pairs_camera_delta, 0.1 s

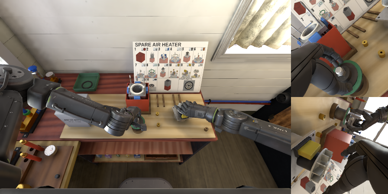R 192 37 603, -19 -45 87, -98 17 -13, 59, tips 13 -10 104, 13 88 104, 5 37 62, -8 34 55, -18 33 50. L -38 109 588, 14 61 78, -13 79 -60, 44, tips 13 -11 105, 20 -68 105, 5 -68 105, -8 -34 56, -18 -33 50. Base. Head 0 53. Camera 1432, 0 -61 -80

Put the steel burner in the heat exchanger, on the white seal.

R: position x=-1 y=+0 z=+0 rotation rx=-0.1 ry=+0.0 rz=+0.1 grip=-1 thumb thumb_x=+0 thumb_y=+0 thumb_z=+0 index index_x=+0 index_y=+0 index_z=+0 middle middle_x=+0 middle_y=+0 middle_z=+0 ring ring_x=+0 ring_y=+0 ring_z=+0 little little_x=+0 little_y=+0 little_z=+0 | L: position x=-1 y=+0 z=+0 rotation rx=+0.0 ry=+0.1 rz=-0.1 grip=+1 thumb thumb_x=+0 thumb_y=+1 thumb_z=+0 index index_x=+0 index_y=-1 index_z=+0 middle middle_x=+0 middle_y=+1 middle_z=+0 ring ring_x=+0 ring_y=+0 ring_z=+0 little little_x=+0 little_y=+0 little_z=+0 | base forward=+0 left=+0 turn_left=+0.0
